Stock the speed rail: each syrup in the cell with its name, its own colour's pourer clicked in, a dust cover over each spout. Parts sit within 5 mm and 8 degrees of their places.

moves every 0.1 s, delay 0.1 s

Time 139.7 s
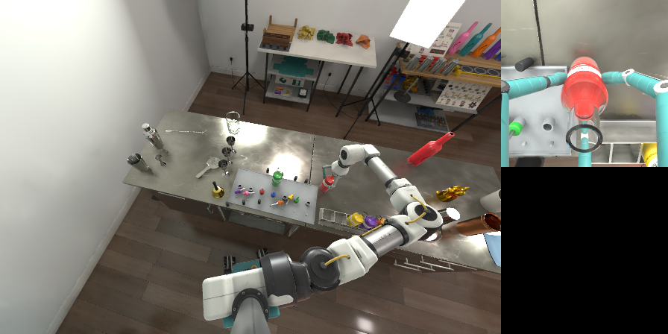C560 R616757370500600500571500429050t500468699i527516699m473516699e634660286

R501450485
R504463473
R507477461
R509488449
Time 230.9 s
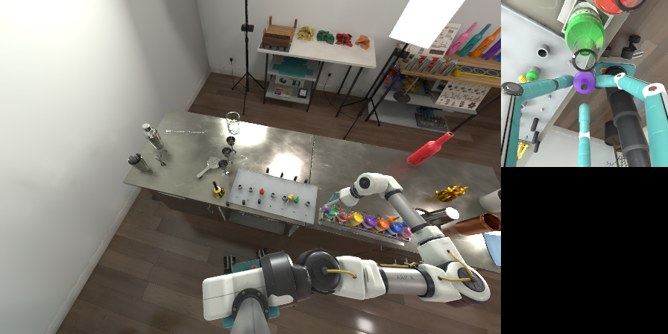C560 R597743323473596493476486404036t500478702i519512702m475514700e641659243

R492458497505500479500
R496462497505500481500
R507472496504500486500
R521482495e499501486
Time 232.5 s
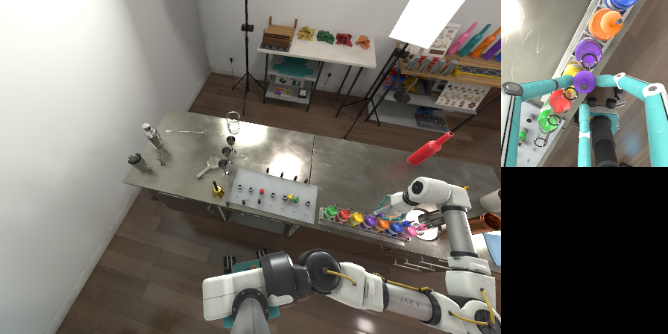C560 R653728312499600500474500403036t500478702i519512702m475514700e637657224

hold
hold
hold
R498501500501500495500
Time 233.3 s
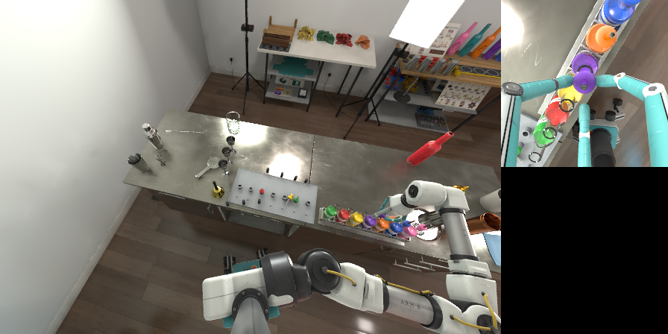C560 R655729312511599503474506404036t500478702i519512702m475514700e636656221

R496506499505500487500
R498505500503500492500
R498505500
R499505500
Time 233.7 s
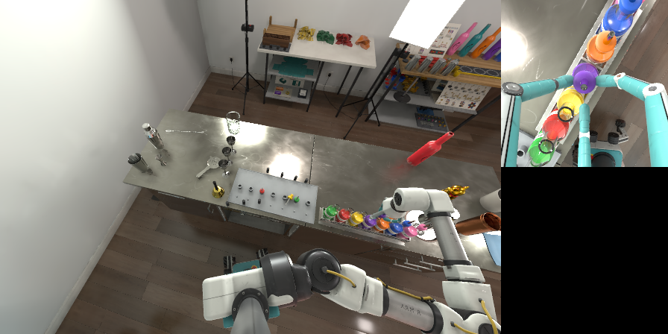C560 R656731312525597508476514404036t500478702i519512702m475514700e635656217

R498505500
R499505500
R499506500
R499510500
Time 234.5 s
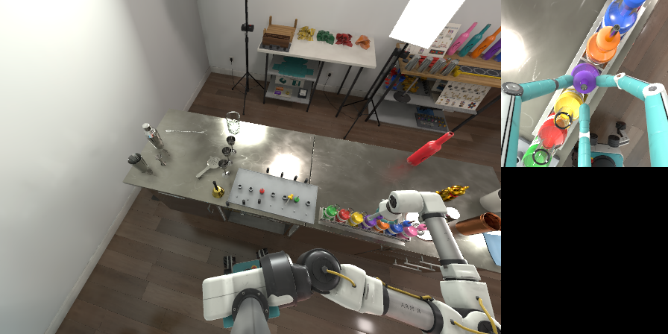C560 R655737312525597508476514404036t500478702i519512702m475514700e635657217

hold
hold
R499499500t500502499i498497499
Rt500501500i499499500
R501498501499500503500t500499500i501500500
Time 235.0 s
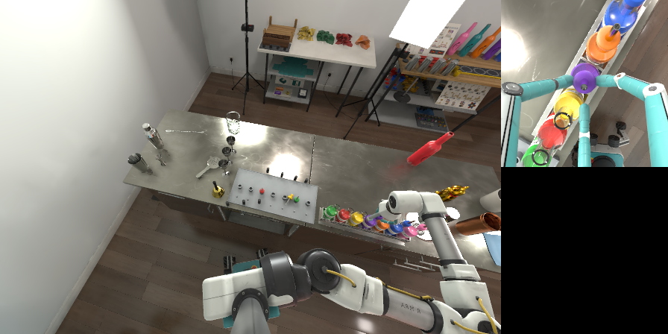C560 R656737312525597508476514404036t500478702i519512702m475514700e635657217

R503498501498500507500t500499500i501501500m499501500
R507497502496500513500t500498500i502501500m498501500
R509498503495500516500t500497500i502501500m497502500e506506519
R509498503495500516500t500494499i506503499m495503500
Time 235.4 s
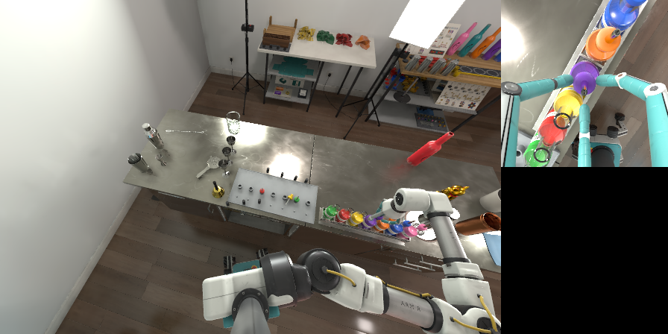C560 R657737312516599505475509404040t500476702i521513702m474515700e636657219

R506498503495500514500t500492498i507503498m493504500
R503498502t500495498i504502498m495503500
Rt500499499i501500499m499501500
R499498500500500501500m502499500
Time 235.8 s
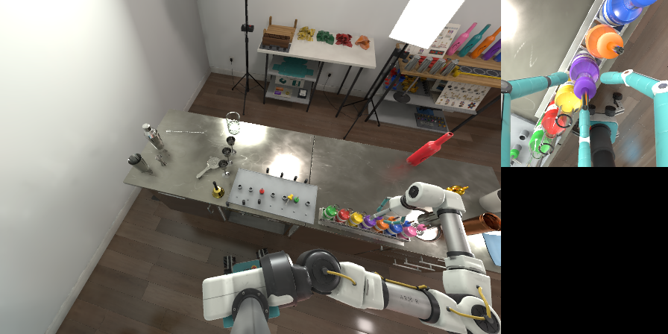C560 R658738313501600500474500403054t500468700i526516700m467519700e637659225

Rt500502500m504498500
Rm504497500
Rm504497500
Rt500507500i495497500m504497500
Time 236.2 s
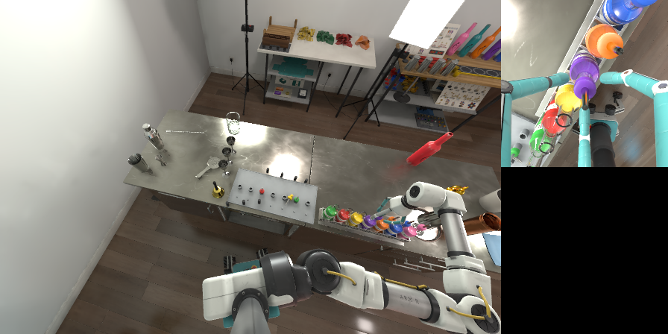C560 R658738313500600500474500403049t500470700i526515700m471517700e638659225

Rm505497500
Rt500507500i495497500m505497500
Rt500507500i495497500m505497500
Rt500507500i495497500m505497500
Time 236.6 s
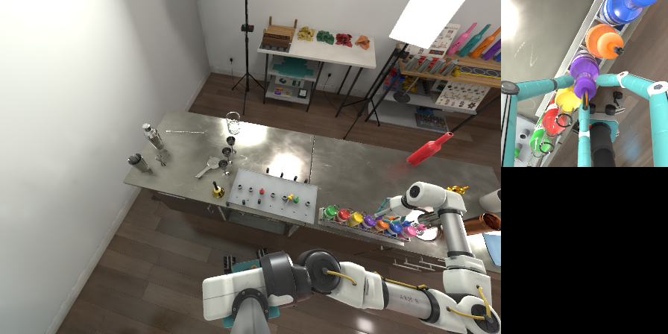C560 R658738313500600500474500403035t500478700i521512700m477513700e638659225

Rt500507500i495497500m505497500
Rt500501499i499499500m505497500
Rm505497500
Rm505497500
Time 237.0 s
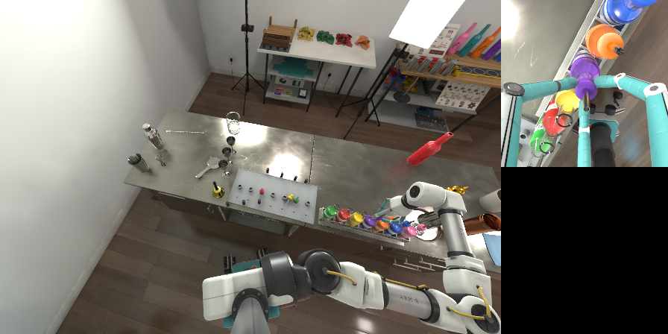C560 R658738313500600500474500403027t500482700i518511700m483510700e638659225

Rt500507498i493496498m505498498
Rt500515496i483491494m513493495
Rt500518494i479488492m518490492
R499502499
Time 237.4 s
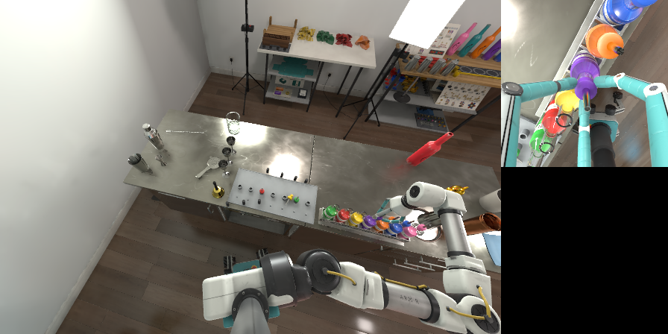C560 R658738313500600500474500403024t500483699i517511700m484509700e638659225

R499508499i480487492m519489492
R499512499
R499512498t500518494i477486491m521488492
R499510498t500521493i474485490m524487491
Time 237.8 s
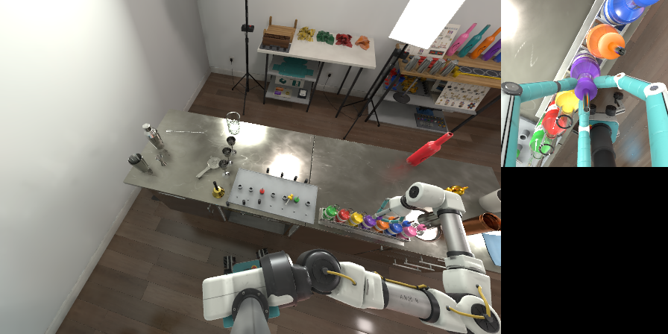C560 R659739313501600500474501403023t500483699i517510699m485508698e638659226

R500505498t500522492i473484489m525486490
R500499499
R500492499e501502503
R499489499
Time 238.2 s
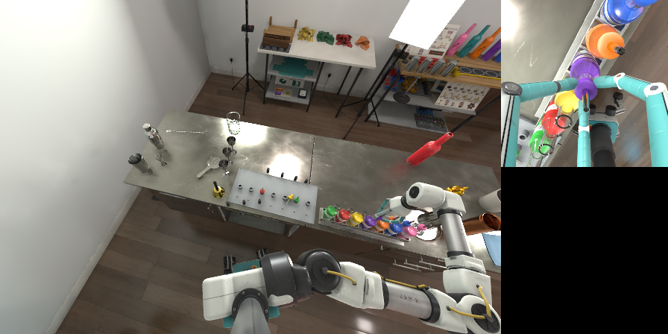C560 R659739313501600500474500403023t500484699i517510699m485508699e639658226

R498489499
hold
R497493500
R497494500
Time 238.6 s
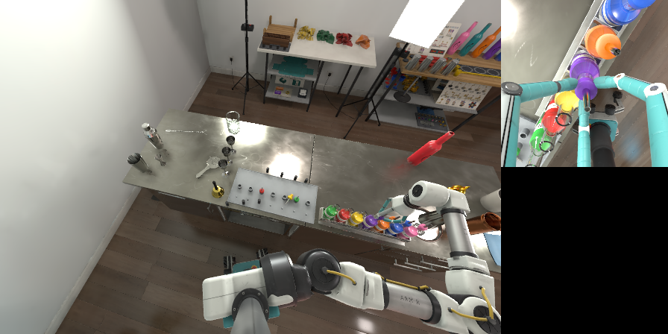C560 R658735312500600500474500403023t500484699i517510699m484508699e637657225

hold
R498495500t500521493m526486489
hold
hold
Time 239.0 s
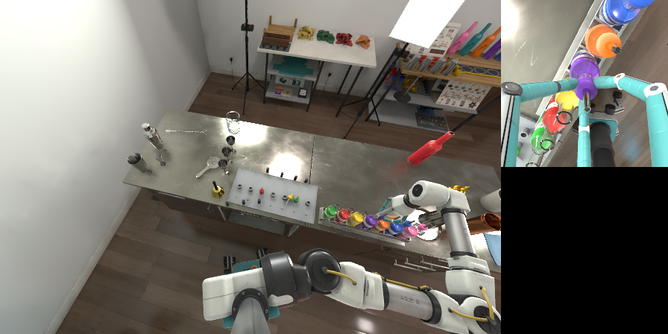C560 R658735312500600500474500403023t500484699i517511699m485508699e637657225

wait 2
R498501500
R498505499
R498505499
hold
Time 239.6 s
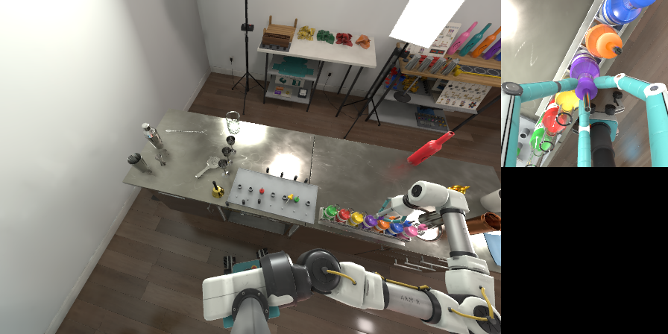C560 R658736312500600500474500403023t500484699i517511699m485509699e637657225

hold
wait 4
R499497500t500510497i486491495m514492495
R499496500t500499500i500500501m500500501
R498495500i501500500m499501500
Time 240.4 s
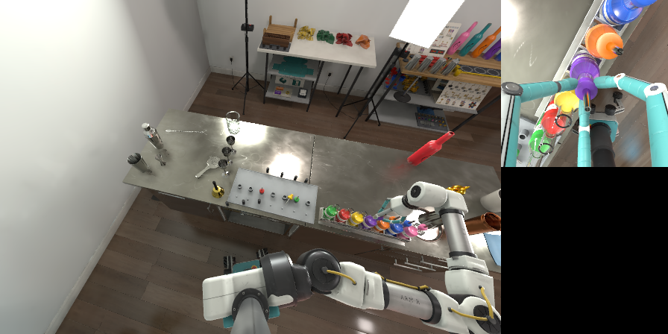C560 R658737312500600500474500403023t500484699i517511699m485509699e637657225

R498493500t500499500i501501500m499501500
R498488499t500499500i501501499m499501499
R499479499t500498500i502501500m498501500
R499463499t500496500i503501500m497502500e501498503
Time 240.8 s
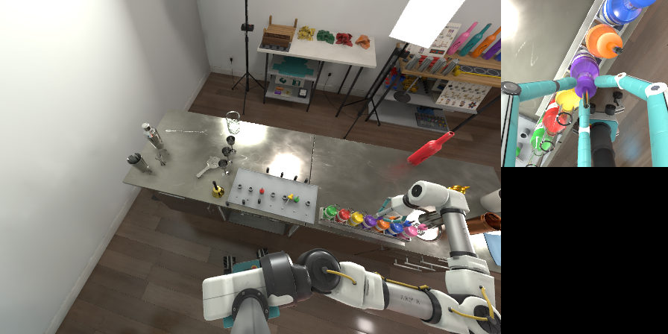C560 R658735313500600500474500403028t500481699i519512700m483510699e637657225

R498450500t500496500i502501500e502497504
R495446501t500497500i501500500m498501500
R489451503500499500500t500498500
R479466506500495500500
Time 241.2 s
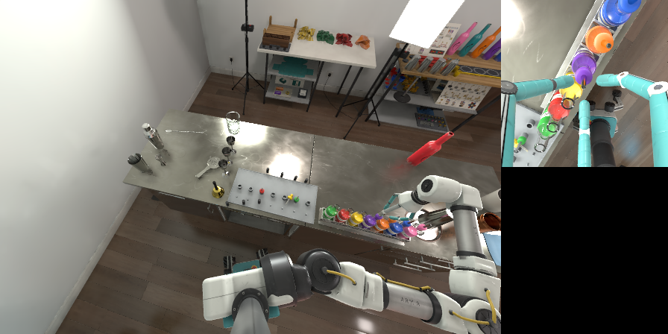C560 R658722313500600500474501403035t500477699i521513700m480512700e637656225

R468482510499490500500e503500511
R455500514499484500500e504504512
R445513517499480501500
R439520519500477501500
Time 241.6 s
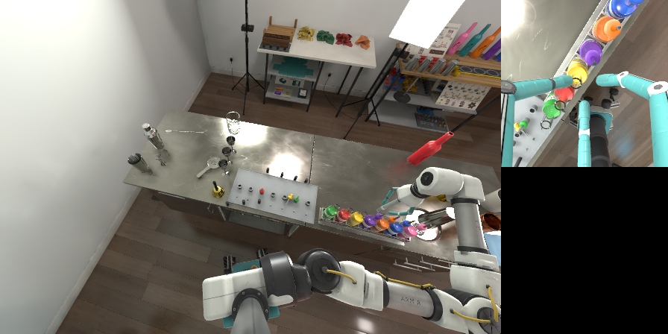C560 R649714315501600500483500401036t500476699i521512700m479512700e638655228

R436523519500476501500
R435524519500475500500e505502524
R434524519500475500500e506504529
R435524520500475501500
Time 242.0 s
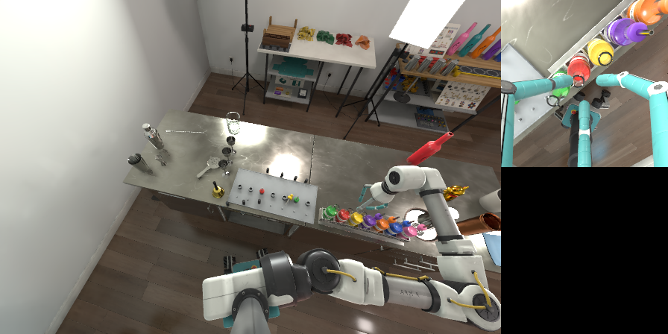C560 R629722322501600500511500401036t500476699i521512700m479512700e640656234

R435523520500475501500
R435523519500475501500
R435523519500475501500
R435523519501476501500
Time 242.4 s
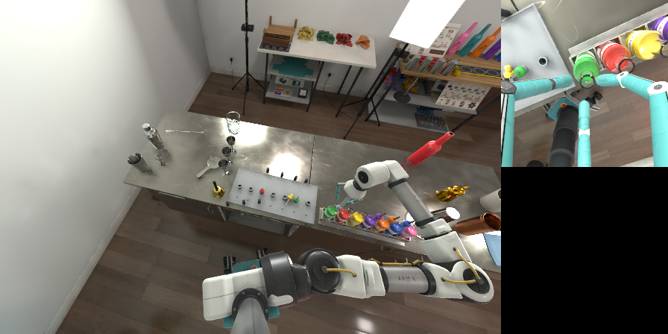C560 R607730329501600499539499408036t500476699i521512700m479512700e641656247

R435524519501476501500
R435524518501475501500
R435523518500475500500
R436523519500475500500
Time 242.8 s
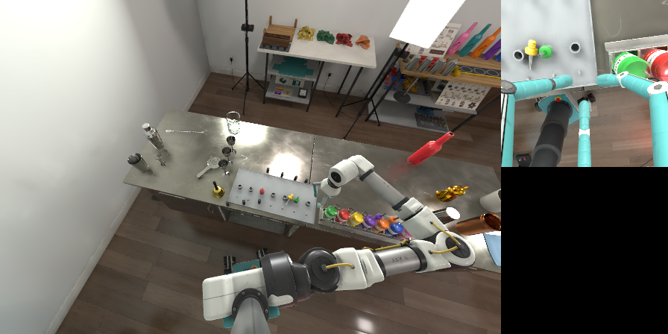C560 R586738335500600500564500423036t500476699i521512700m479512700e640656267

R436524518500476500500
R441527517501477501500e478508557
R448532513501480501500e477508550
R463541510501486501500
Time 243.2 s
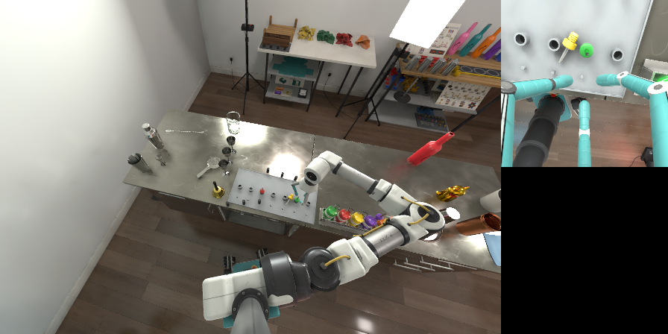C560 R565747341501600499583499444036t500476699i521512700m479512700e634659289

R477549505
R489548501
R496541499
R498526498
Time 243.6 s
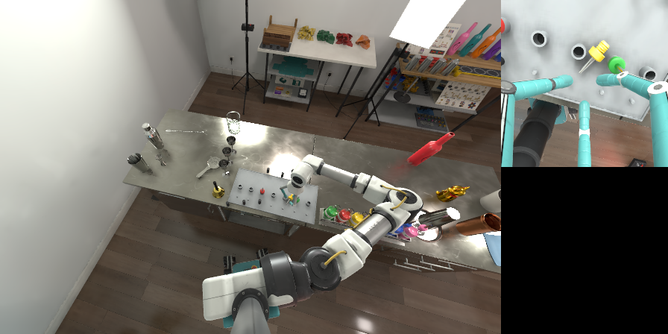C560 R556762344500600500589500455036t500476699i521512700m479512700e628663301

hold
hold
hold
hold
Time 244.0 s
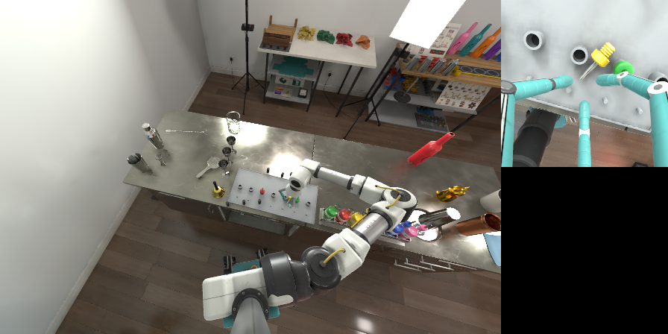C560 R555769344500600500589500455036t500476699i521512700m479512700e627665302

hold
hold
hold
R499498498
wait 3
Rt500502500i497498500m503499500
Ri496498499m503498499
Rt500506498i491495497m509495497
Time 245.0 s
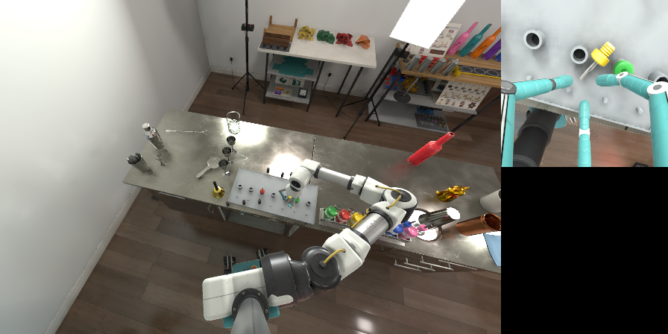C560 R555769344500600500589500455033t500477699i520512700m481511699e627665302

Rt500499500i499499500m500499500
R499501499t500503499i496497499m504498499
R500509499500501499500t500499502i503502502m497502502
R500518499t500501500i498499500m502499500
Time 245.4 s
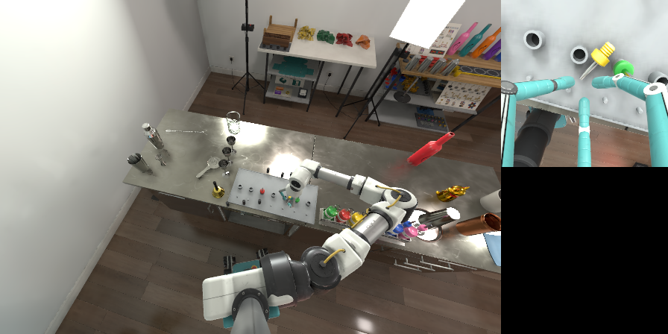C560 R555769344500600500589500455024t500480698i515508698m485508698e627665302

R500525498500502499500t500499501i503502501m497502501
R500527499
R500524498
R499519499
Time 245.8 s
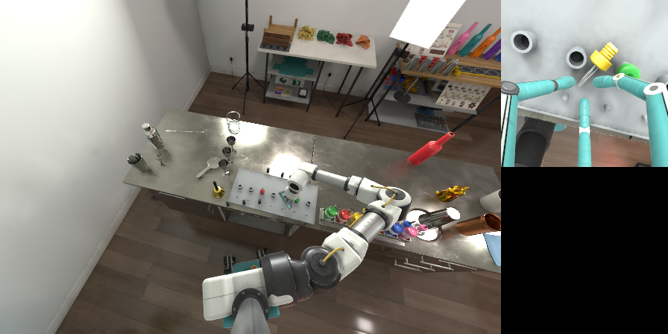C560 R556777344501600500588499453028t500479700i517510699m483510699e625668304

R499511499
hold
hold
hold
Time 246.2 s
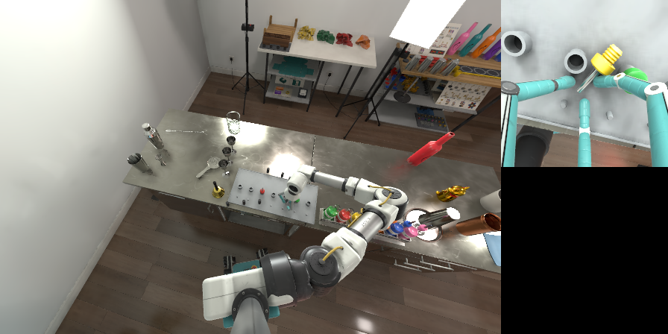C560 R556782344501600500588499453028t500479700i517510699m482510699e624670305

Rt500503500i498499500m502499500
Rt500505500i496498500m504498500
Rt500505500
Rt500505500i496497500m504498500
Rt500505500i496497500m503498500
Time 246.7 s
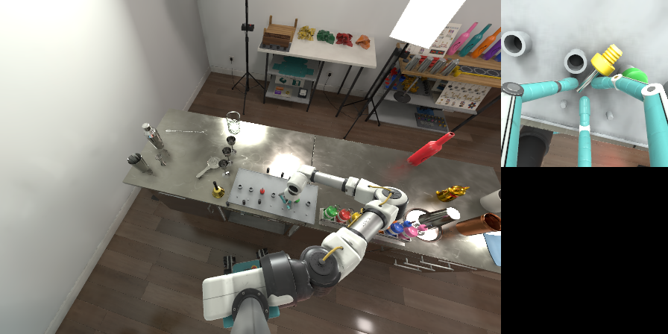C560 R556782344501600500588499453020t500484700i514508699m486508699e624670305

Rt500505500i496497500m503498500
Rt500505500i496497500m503498500
Rt500500499i495497500m503498501
Rm503498500
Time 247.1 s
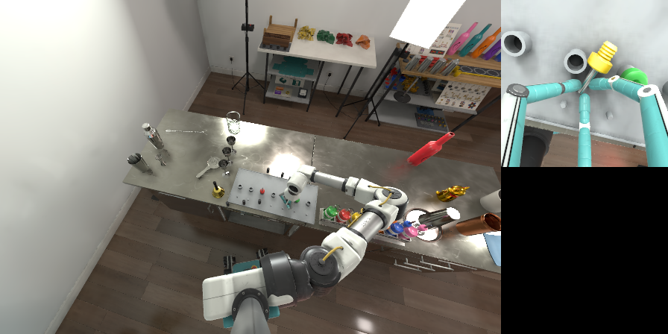C560 R556782344501600500588499453011t500489700i511507700m490506699e624670305

Ri494496499m504498500
Ri494496499m505497500
Rt500499500
Rm504497500
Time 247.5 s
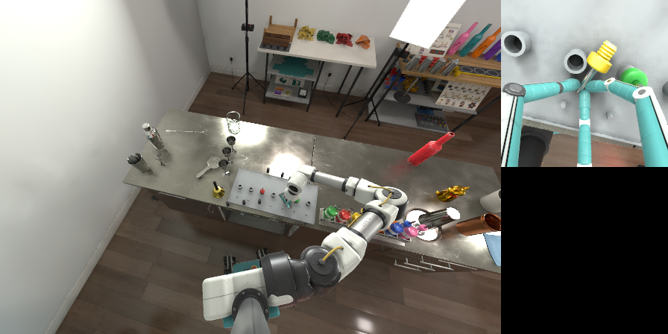C560 R556782344501600500588499453006t500486699i506504700m494504700e624670305

Rt500504499i495496497m505497497
Rt500509497i490494495m509495495
Rt500512496i486491493m513493493
R499497498
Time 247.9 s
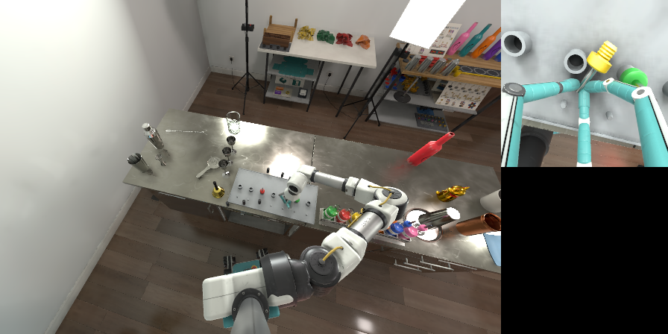C560 R556782344501600500588499453003t500487699i505503699m495502699e624670305

R499489498
R499480499
R498474501
R496475504
